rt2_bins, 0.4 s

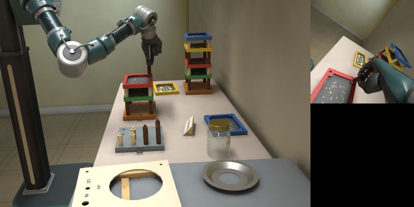R 480 -79 199, 0 1 -100, 25 97 1, 1, tips 15 40 123, 25 61 125, 6 50 123, -10 43 55, -22 41 51. Base. Camera 414 -1372 469, 6 94 -33, 100 -8 -4

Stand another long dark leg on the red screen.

0 127 129 132 128 128 128 246 125 114 133 131 145 135 127 125 127 128 128 128 128 128 128 128 128 128
